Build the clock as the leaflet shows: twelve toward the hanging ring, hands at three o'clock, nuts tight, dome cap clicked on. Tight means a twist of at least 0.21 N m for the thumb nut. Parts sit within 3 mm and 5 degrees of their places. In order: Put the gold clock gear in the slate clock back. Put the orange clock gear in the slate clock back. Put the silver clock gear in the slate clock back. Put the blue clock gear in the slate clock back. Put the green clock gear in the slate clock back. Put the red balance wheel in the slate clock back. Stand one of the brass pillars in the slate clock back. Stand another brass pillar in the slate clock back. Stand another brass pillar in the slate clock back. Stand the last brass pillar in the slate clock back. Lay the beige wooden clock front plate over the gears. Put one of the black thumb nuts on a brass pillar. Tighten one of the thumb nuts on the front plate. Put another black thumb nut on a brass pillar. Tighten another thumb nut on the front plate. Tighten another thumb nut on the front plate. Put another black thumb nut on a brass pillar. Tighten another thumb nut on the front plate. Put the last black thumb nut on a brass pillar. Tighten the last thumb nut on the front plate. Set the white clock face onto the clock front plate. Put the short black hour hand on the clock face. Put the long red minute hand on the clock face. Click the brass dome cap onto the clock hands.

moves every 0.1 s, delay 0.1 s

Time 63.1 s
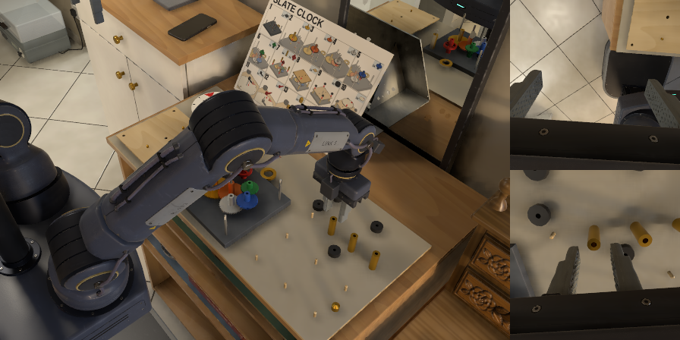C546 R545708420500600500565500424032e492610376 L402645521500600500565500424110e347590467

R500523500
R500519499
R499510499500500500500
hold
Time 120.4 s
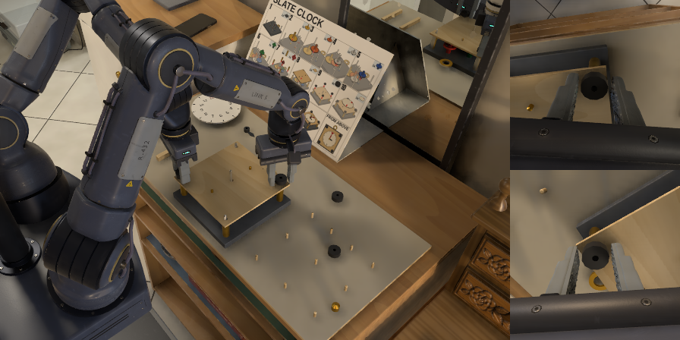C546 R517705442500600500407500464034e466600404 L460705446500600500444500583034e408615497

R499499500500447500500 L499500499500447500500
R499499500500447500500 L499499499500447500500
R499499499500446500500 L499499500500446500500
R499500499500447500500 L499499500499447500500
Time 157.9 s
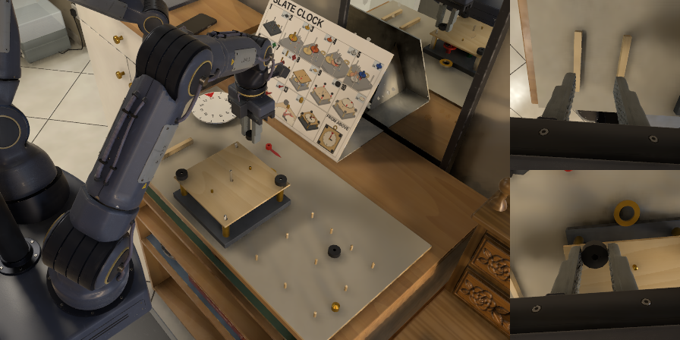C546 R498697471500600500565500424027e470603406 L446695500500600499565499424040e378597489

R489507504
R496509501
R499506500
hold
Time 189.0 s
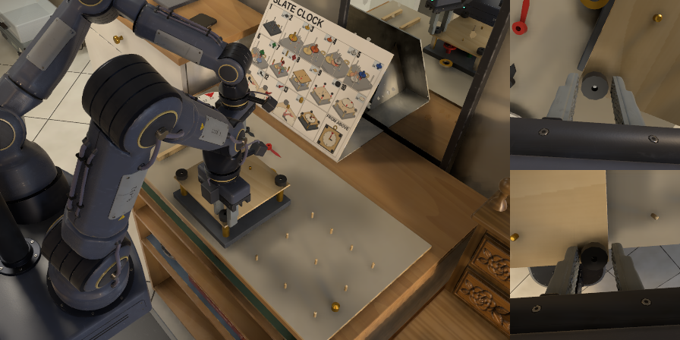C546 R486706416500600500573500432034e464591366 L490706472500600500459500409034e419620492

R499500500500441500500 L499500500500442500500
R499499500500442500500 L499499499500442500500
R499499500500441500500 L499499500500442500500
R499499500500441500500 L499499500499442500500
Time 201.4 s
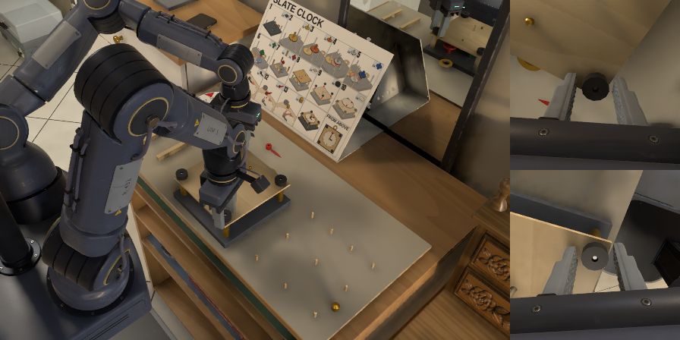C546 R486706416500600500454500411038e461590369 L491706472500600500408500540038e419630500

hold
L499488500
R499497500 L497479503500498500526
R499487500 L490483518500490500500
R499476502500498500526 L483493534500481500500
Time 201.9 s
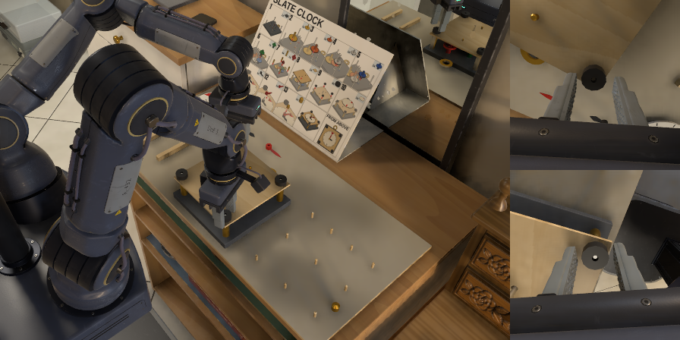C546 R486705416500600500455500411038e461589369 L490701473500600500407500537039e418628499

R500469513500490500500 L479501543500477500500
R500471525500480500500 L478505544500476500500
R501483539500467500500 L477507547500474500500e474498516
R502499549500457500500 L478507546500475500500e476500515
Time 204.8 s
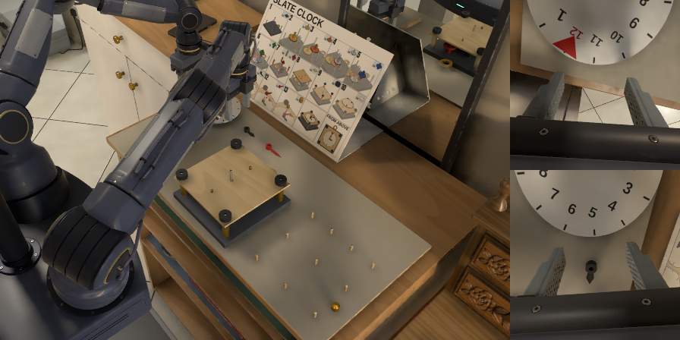C546 R490715515500600500563500578064e473645439 L459715540500600500437500422064e388628517

hold
hold
R501508499 L501507499
R501516500 L503515500
R499516501 L503515499
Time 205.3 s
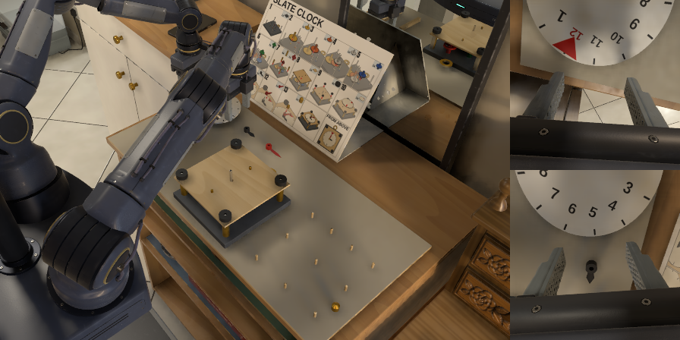C546 R490716515500600500563500578064e473645439 L459716540500600500437500422064e389629517

R497511501 L503510497
R496504501 L504504495501500500500
R495501502 L504501495
R495499502 L504500495
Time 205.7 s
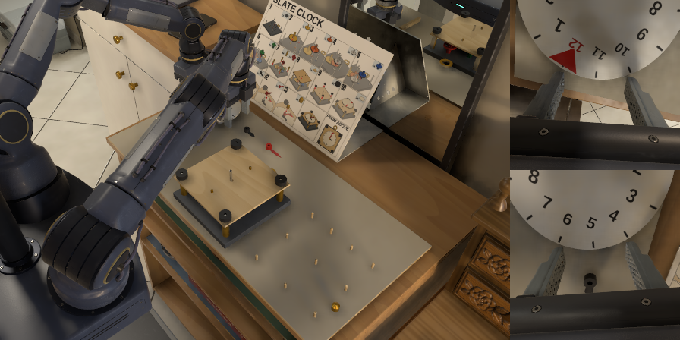C546 R490721516500600500563500578064e473649440 L460721539500600500437500422064e391631518

R496499502 L504499496
R496499502
R496499501501500501500
hold
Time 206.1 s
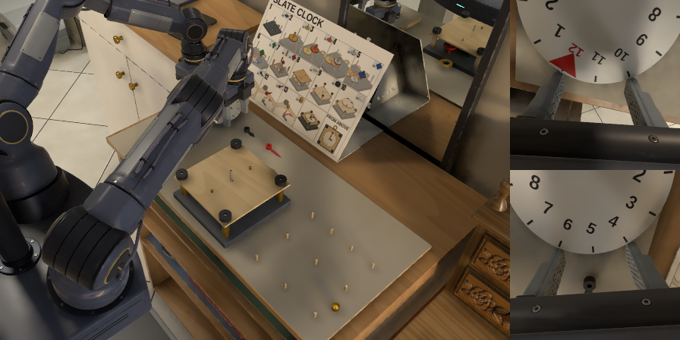C546 R489721517501600499562500578065e471650441 L461721539499600501437500422064e392631517

hold
R495488501 L503488495
R495475501 L503475494
R496461499 L504462493e495488495
R496454496501501501500 L505454490e495486493
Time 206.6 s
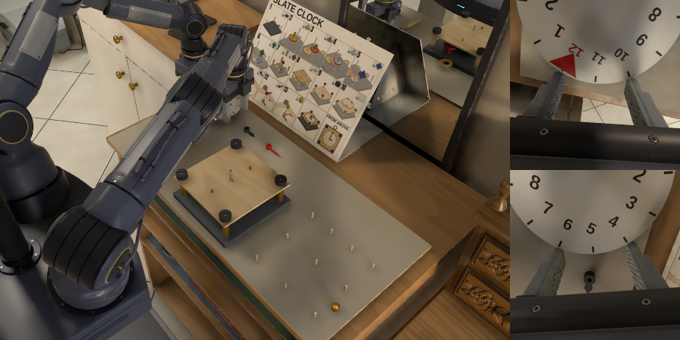C546 R489717517501600499562500578065e471648441 L461717539499600501437500422064e392629516

R497457487501504501500 L507457484499503499500
R497465477501508501500 L510465477499507499500
R496475468501512501500 L514475472499512499500
R494485463501516502500 L515485470498516499500
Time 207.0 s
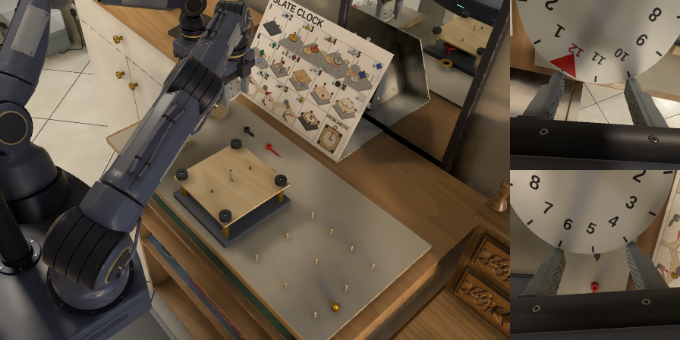C546 R489699511502600499566499575065e473634434 L462700535499600501433500426064e390622513

R494493459501518502500 L516492465498517499500
R495497457501517501500 L517497462499517499500
R495497455502518501500e510471460 L518498459499518499500
R495497456501518501500 L517498459499517499500
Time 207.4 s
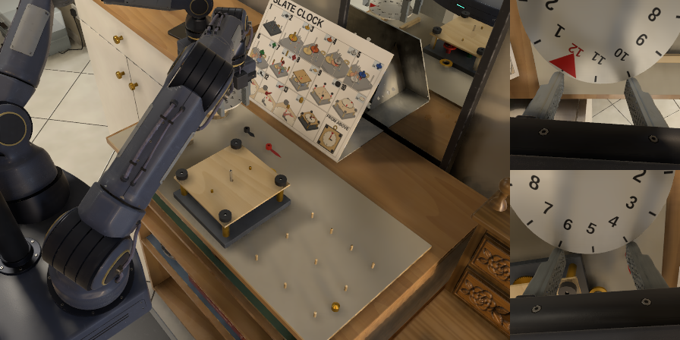C546 R488696493502600499582499557064e478618418 L468696523499600501417499444064e393620510

R495498457501518501500 L517499458498517499500
R495498457501518501500 L517499458498517499500
R495498458501518501500 L518499456499517499500e518505495
R495498458501518501500 L517499456499518499500
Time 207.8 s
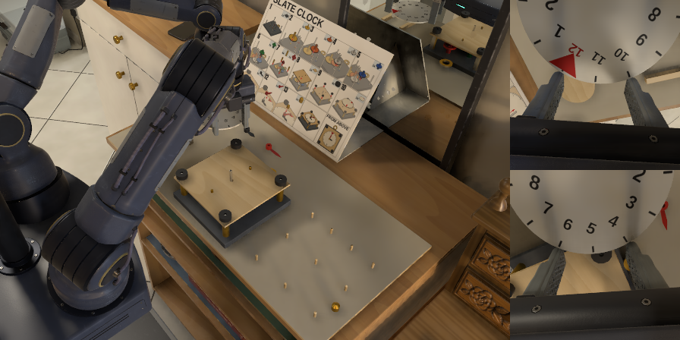C546 R487696474501600499594499534064e479607402 L475696507499600501406499467064e399620507

R495499459501519501500 L517499455498518500500
R496498460501518500500 L517499455498517500500
R496498462502518500500 L517499455499517499500
R496498462502518500500 L516499455499517499500
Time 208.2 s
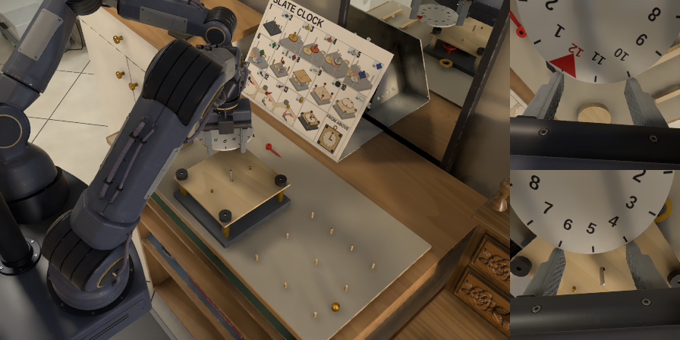C546 R486696455501600499600499508064e476599387 L483696490499600501400499493065e407622503

R496498462501518500500 L515499453498517500500
R496498464501518500500 L515499454498517500500
R497498467501517500500 L514499457499516500500
R498499472501515500500 L511500461499514500500e520509486
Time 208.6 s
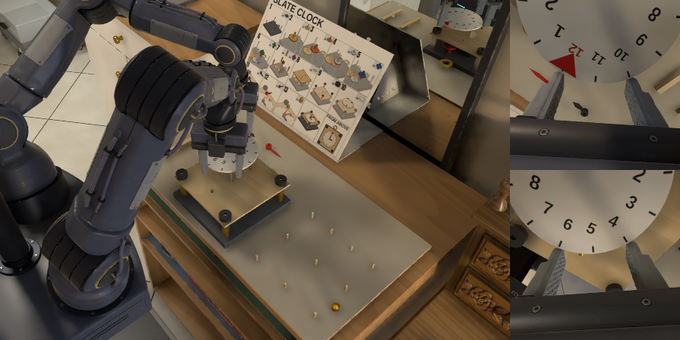C546 R484696437500600499598500483064e470593374 L490696472500600501402499518065e417623497

R498501481501511500500 L507501472498510500500
R499502490501507500500 L503503482498506500500
L500502490
R501499501501502499500 L498500494
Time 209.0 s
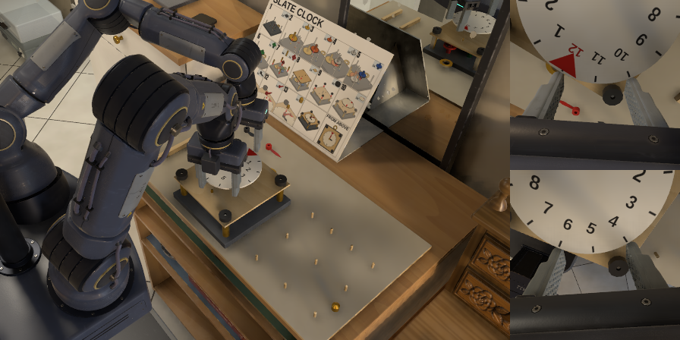C546 R483697428499600499595500468065e466592367 L494697461500600501406499533065e423626492

hold
hold
R500501502 L497501496
R500503502 L496504496
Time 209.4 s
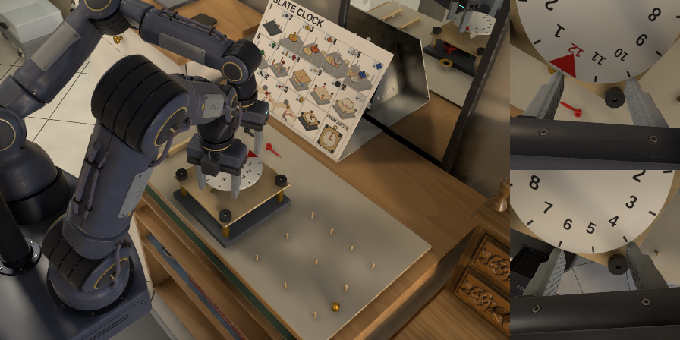C546 R483697427500600499594500467065e466592367 L494697461500600501406500533065e424626492

R500505503 L496506496
R501506503 L497507496
R501509502 L497510496
R501511502 L497512496
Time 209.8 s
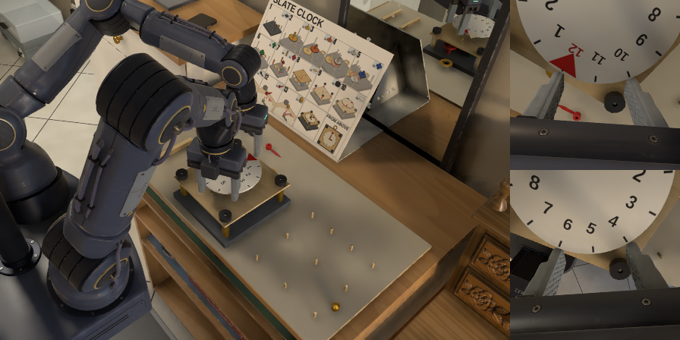C546 R483700427500600499594500467065e467592368 L494700461500600501406500533065e424627492

R501511502 L497511496
R501509503 L497510496
R501506503 L497507496
R501504503 L497505496
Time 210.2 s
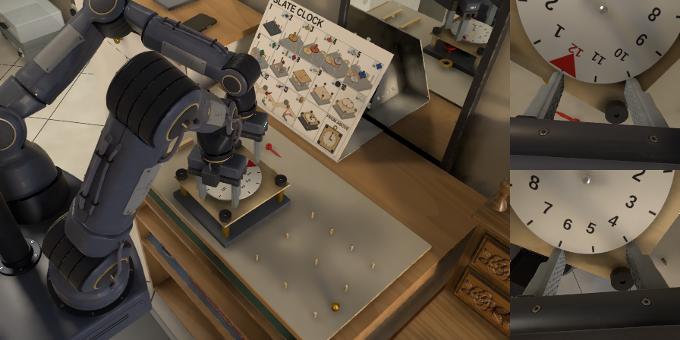C546 R483705427499600499594500467065e469593371 L494705461500600501406500533065e425629493

R501504502 L497505496499500501500
R500505503 L497505496
L497502496
hold
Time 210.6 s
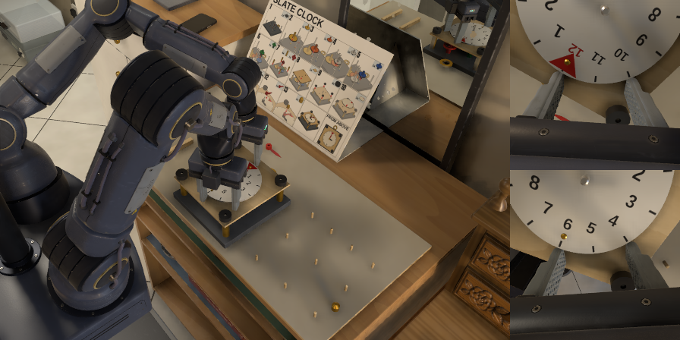C546 R483707427500600499594500467064e470594373 L494707461500600501406500533065e425630493

hold
R499501500 L498500498
R499501498 L498500501
R498500496 L499500503
R497500494 L500500504
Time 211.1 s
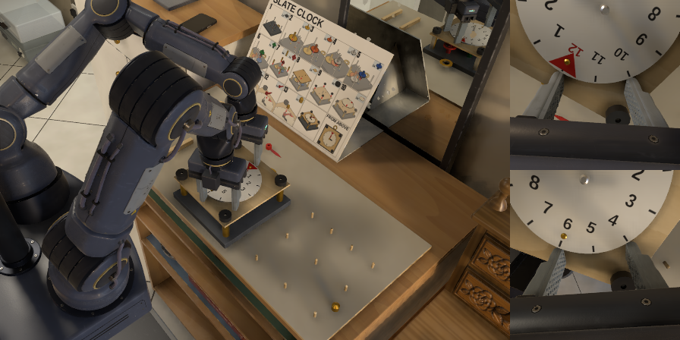C546 R483707427500600500594500467064e470594372 L494707461500600500406500533064e425630493

L500500504
hold
hold
R499500499500499500500
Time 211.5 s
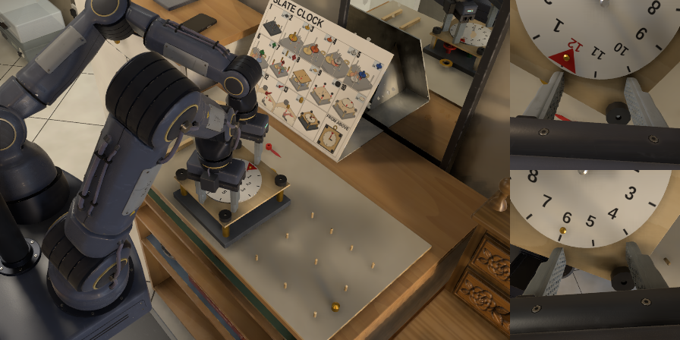C546 R482707426500600500594500466064e469593371 L494707462500600500406500533064e425630494

hold
hold
R501488498 L499490501
R506477496500501500476 L499480503500498500468
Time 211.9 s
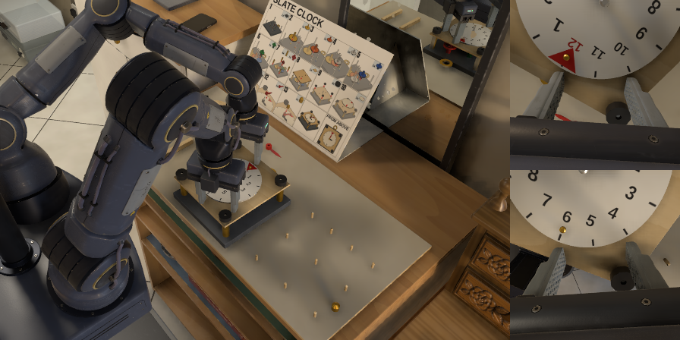C546 R482706425500600500594500467064e469593371 L494707462499600500406499533064e425630494

R521478487500506500500 L499476513500491500500
R536486478500511500500 L500482526500482500500
R545492474500513500500 L502496537500474500500e493502510
R547494472500513500500 L502510543500470500500e495508513
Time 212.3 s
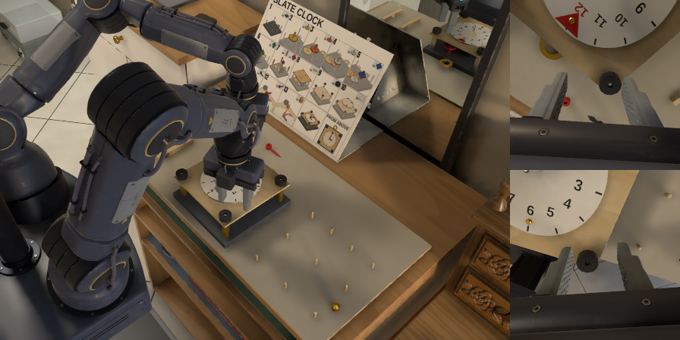C546 R494698419500600500590500456040e466592363 L495698470500600500401500514050e422627494

R547495472499512499500 L501517545500469500500e496510512
R547495472499513499500 L501518545500469500500e497511511
R547495472500513499500 L501517544501470500500e499512509
R546495472500513500500 L501517544501470500500
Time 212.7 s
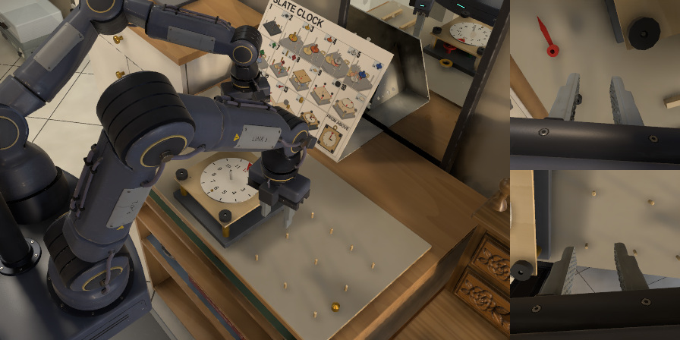C546 R516696406500600500580500440040e468593361 L496706490499600500406499467032e420631499

R544495473500512500500 L501519539500473499500
R540496476500511499500 L501519531500478499500
R531496482500508499500 L500517519501487500500
R520497488500506499500 L499515507
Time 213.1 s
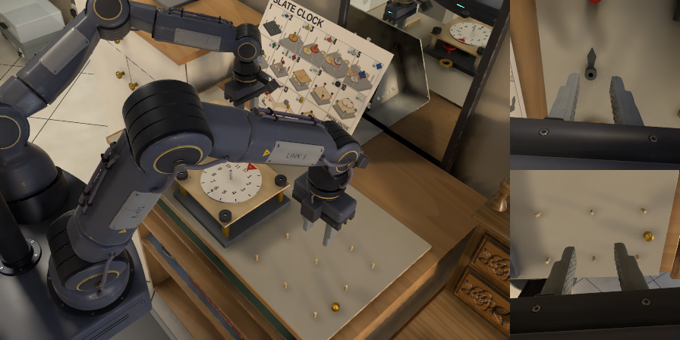C546 R535695395500600500568500426040e474596361 L497714506500600500424500435032e420636503

R508498494 L499508501
hold
L498499500
hold
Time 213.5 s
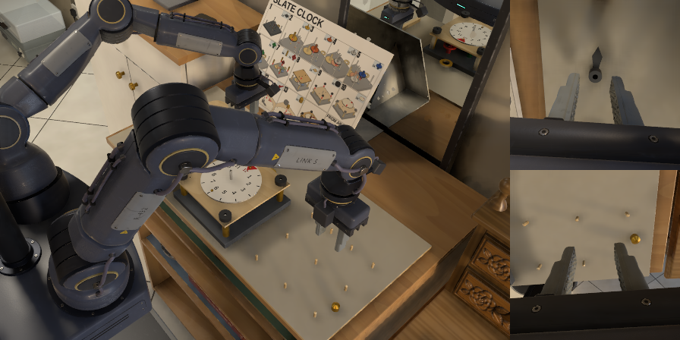C546 R538694393500600500565500424040e476597361 L497717507500600500425500434032e421638503

hold
hold
R499500501
R498500502 L498499501
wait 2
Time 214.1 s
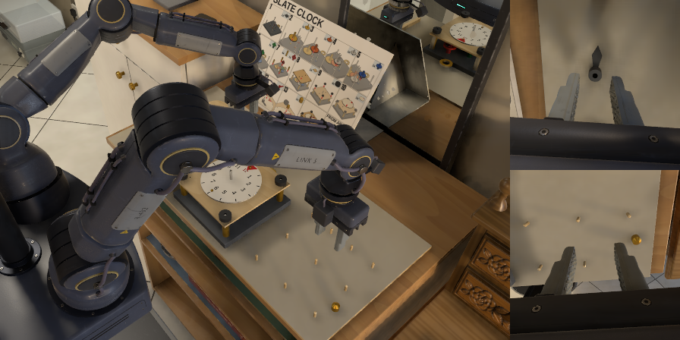C546 R538694393500600500565500424040e476597362 L497717507500600501425500434032e421638503

hold
L499507499
L499515499
L499516500
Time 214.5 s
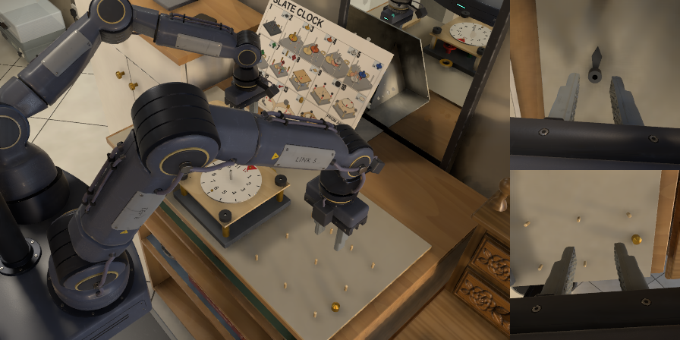C546 R538694393500600500565500424040e476597362 L497720507499600500425500434032e421639503

L499511500
L499506500
hold
hold
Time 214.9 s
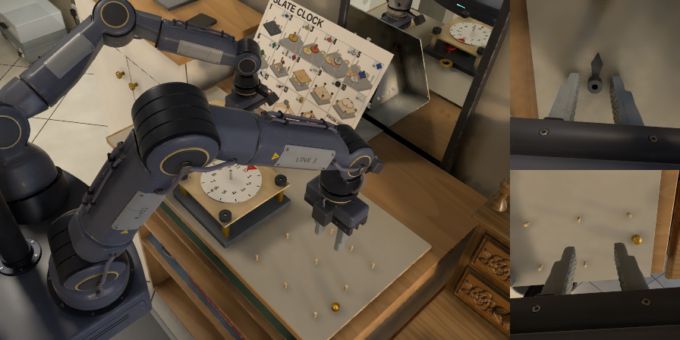C546 R538694394500600500565500424040e476597362 L497724507499600500425500434032e422641504

L499499500499500500468
hold
L499499499
hold
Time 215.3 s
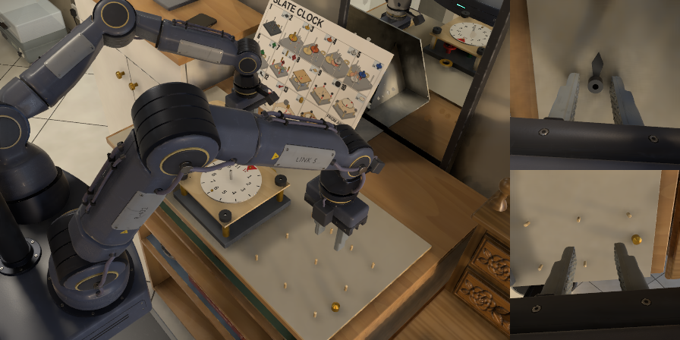C546 R538694394500600500565500424040e476597362 L497724507499600500425499434032e422642504

hold
hold
hold
hold
L499488500
